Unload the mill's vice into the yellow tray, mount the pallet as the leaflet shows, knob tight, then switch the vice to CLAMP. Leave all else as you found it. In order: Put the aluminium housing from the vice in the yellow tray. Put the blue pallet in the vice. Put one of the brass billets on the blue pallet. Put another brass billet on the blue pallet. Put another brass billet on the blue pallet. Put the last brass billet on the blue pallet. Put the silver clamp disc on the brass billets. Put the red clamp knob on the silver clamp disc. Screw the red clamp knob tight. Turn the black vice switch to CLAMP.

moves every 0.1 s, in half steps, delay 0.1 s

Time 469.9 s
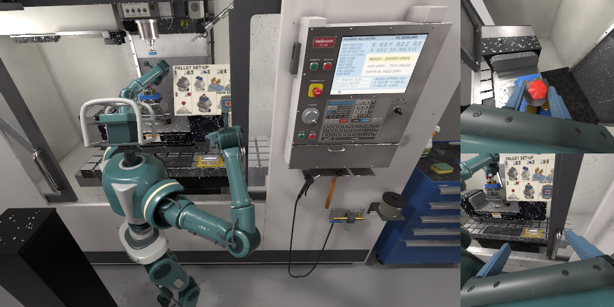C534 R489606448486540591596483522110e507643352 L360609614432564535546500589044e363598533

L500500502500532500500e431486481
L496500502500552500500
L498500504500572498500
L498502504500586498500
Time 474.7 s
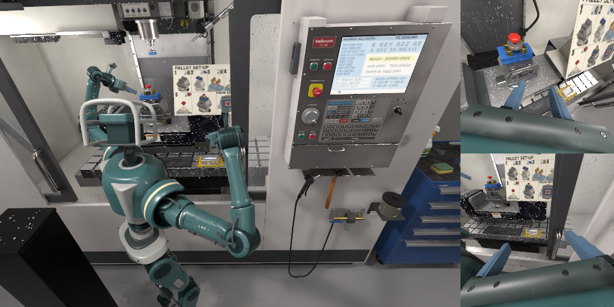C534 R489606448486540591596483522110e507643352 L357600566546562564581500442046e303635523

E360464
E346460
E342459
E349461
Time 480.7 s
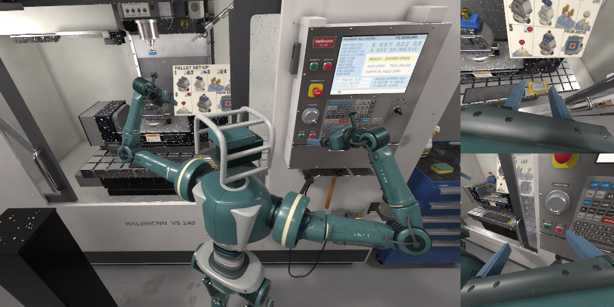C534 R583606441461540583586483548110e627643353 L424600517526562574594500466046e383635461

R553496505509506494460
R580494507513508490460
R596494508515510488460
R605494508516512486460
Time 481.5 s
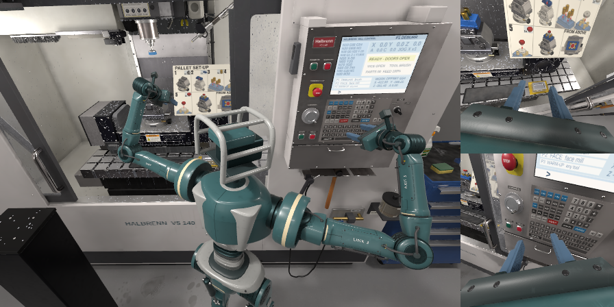C534 R622603444479526594586460531044e624647345 L424600517527561574594500466046e384635461

R605490508516512486500
R607492509517512487500
R607492509517512487500
R608492508517514487500
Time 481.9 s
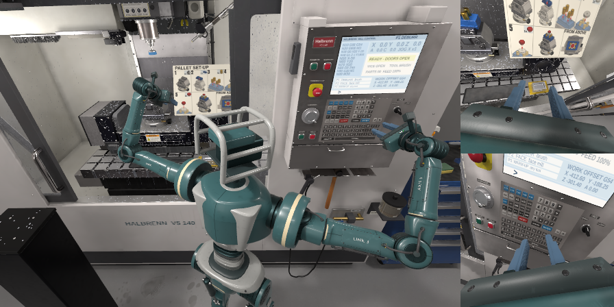C534 R645601445489516598584448518034e625648347 L424600517527561574594500466046e384635461

R605490508517512484500
R605490508517512484500e509498531
R599490514517512487500
R576492540512510491500
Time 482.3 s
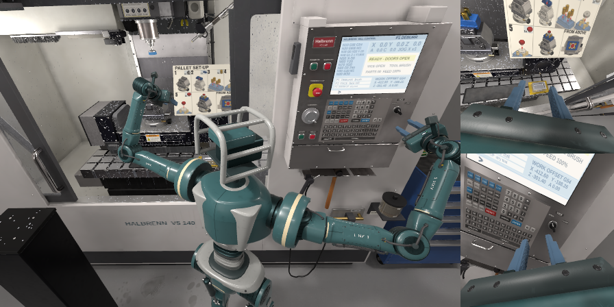C534 R667599447498504600578438504034e627648354 L424600517527561574594500466046e384635461

R551494566509506494500
R523496570
R506498555
R498498529
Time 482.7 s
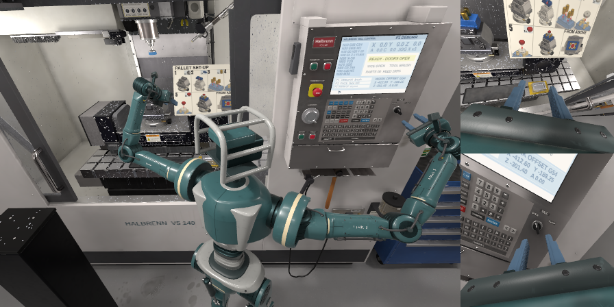C534 R674599460500500600577436500034e630647367 L424600518526562574594500466046e384635461

R499498509
hold
hold
R496498518
R494498536
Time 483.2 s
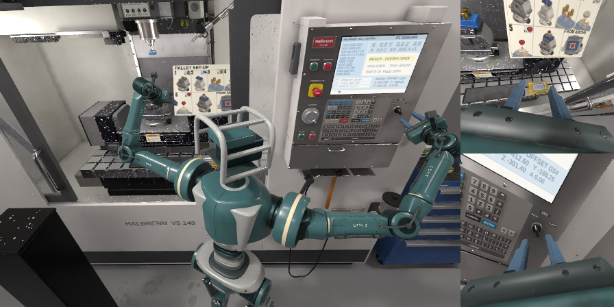C534 R674598461501500600577436499034e630647369 L424600517526561574594500466046e384635461

R495498546
R496498545
R498498538
R499500532
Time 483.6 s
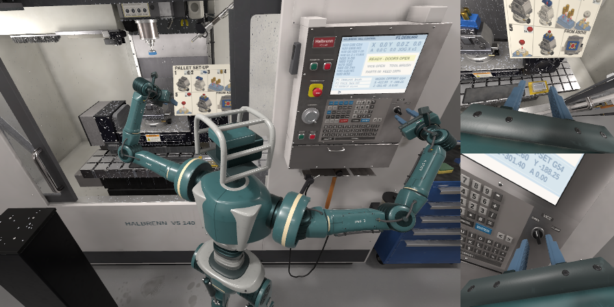C534 R673598471501500600577436500034e630645376 L424600517526562574594500466046e384635461

R499502521
hold
R500500500
R501500498500502500466
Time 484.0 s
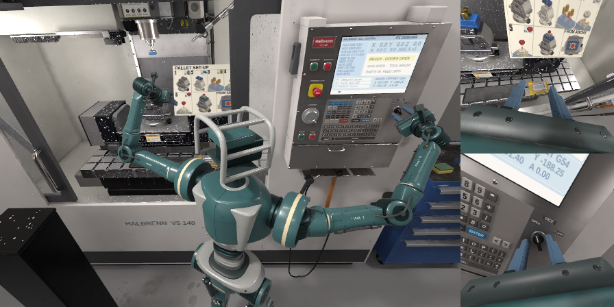C534 R673598474501500600577436499034e630645378 L424600517526562574594500466046e384635461

hold
R500500500500500500500
hold
hold
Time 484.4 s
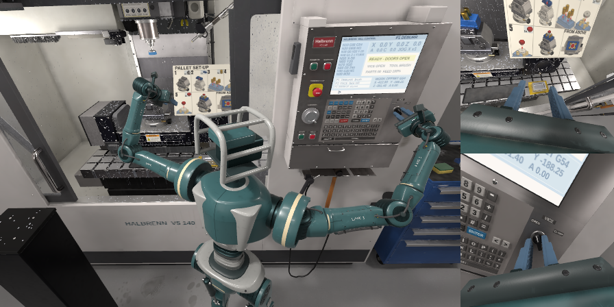C534 R673598474502500600577436499011e630645378 L424600517526562574594500466046e384635461

hold
hold
hold
R497502501500500523500
R497502501500500549500
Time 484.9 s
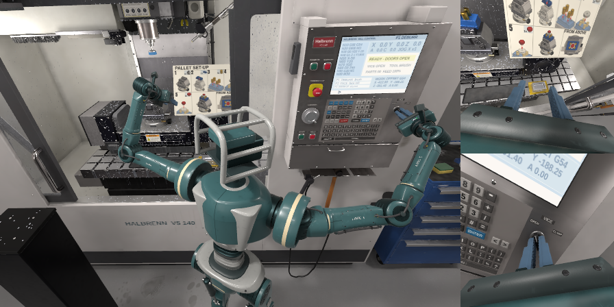C534 R673598474502500600580441499008e630645378 L424600517526562574594500466046e384635461

R497502501501500571500
R497502501500498587500
R497502501500498599500
R497502501502500604500e498496487
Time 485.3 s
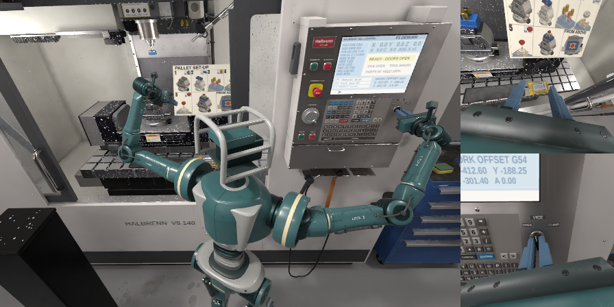C534 R674598474501500600600497499008e630644378 L424600517526562574594500466046e384635461

R494502501501500597500
R494502501500500587500
R494502501501500571500
R494502501501500552500
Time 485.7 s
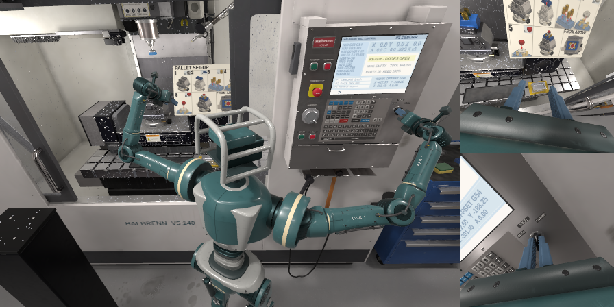C534 R674598474501500600582557499008e630643376 L424600517526562574594500466046e384635461

R494502501500500531500
hold
hold
hold
R494502501498498503522
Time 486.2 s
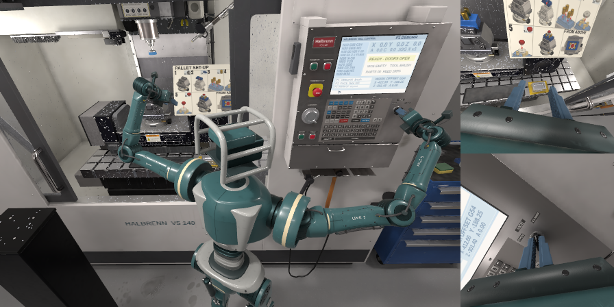C534 R674598474502499600575566499009e630643376 L424600517526562574594500466046e384635461

hold
hold
hold
hold
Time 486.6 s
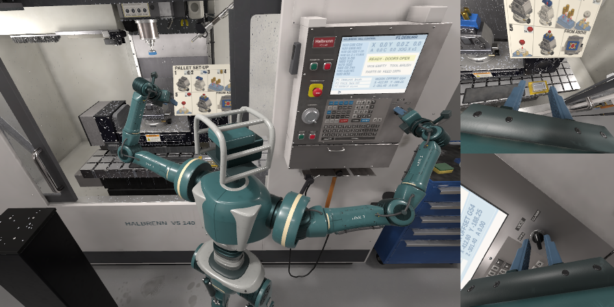C534 R673598475501500600575567499031e630643376 L424600517527561574594500466046e383635461

hold
R499500490
R501500472
R500500451501500498500
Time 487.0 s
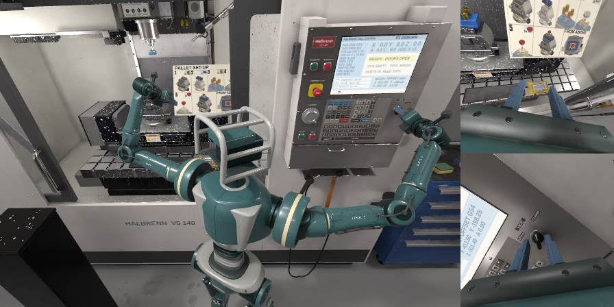C534 R673598473501500600574567499031e630643374 L424600517526562574594500466046e384635461

R499500429501500494500
R498500419499500490500
R499498417498500487500
R499500429499500486500
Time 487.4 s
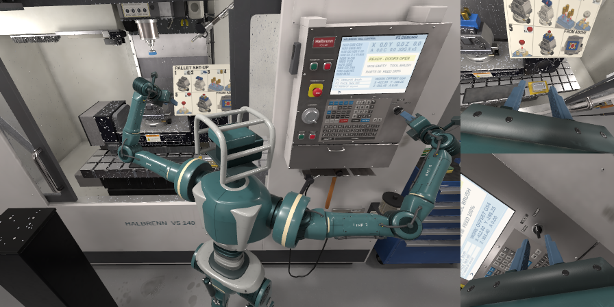C534 R673598458501500600578563499031e629646361 L424600517526562574594500466046e384635461

R499500448500500488500
R500500469
R501500487
hold
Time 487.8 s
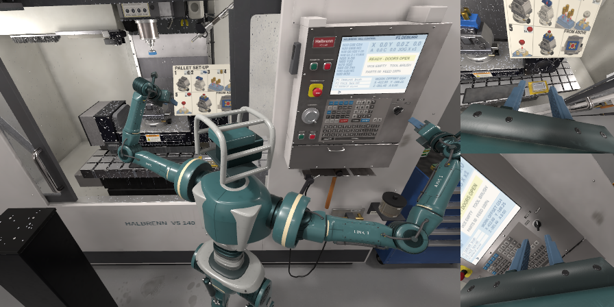C534 R673598448502500600582558499031e628647356 L424600517526561574594500466046e384635461

hold
R500500500
E506501
E527503
E558506
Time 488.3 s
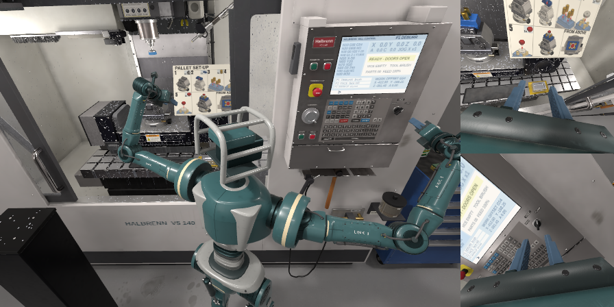C534 R673598448502500600582558499031e628647356 L424600517526561574594500466046e384635461

E591509
E620512
E640514
E649515
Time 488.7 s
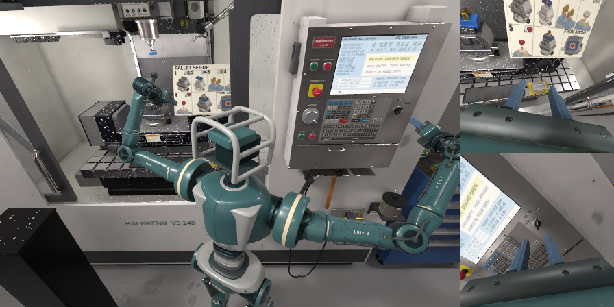C534 R673598448502500600582558499031e628647356 L424600517526561574594500466046e384635461

E645514
E630513
E605510
E571507
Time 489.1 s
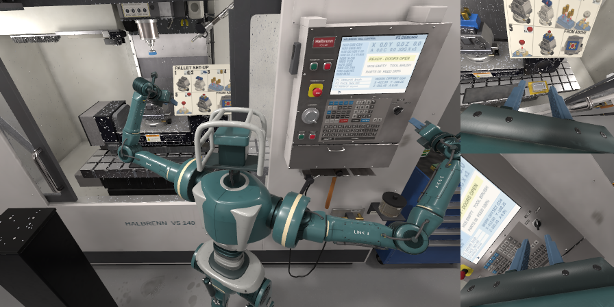C534 R673598448502500600582558499031e628647356 L424600517526562574594500466046e384635461

hold
hold
hold
hold
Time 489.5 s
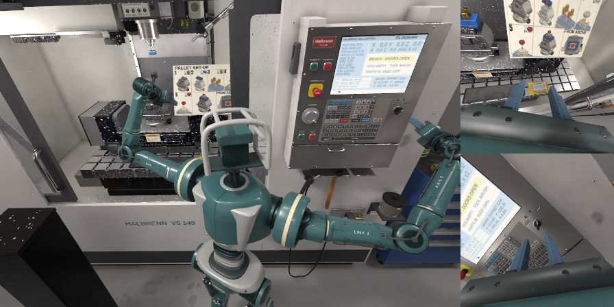C534 R673598448502500600582558499031e628647356 L424600517526562574594500466046e384635461

hold
hold
hold
hold
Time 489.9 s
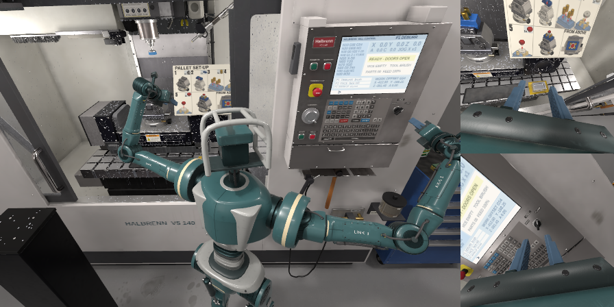C534 R673598448502500600582558499031e628647356 L424600517526562574594500466046e384635461

hold
hold
hold
hold
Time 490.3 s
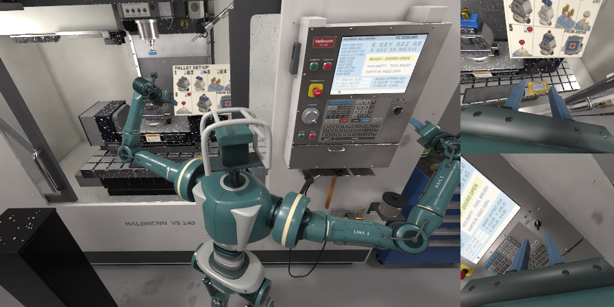C534 R673598448502500600582558499031e628647356 L424600517526562574594500466046e384635461

done
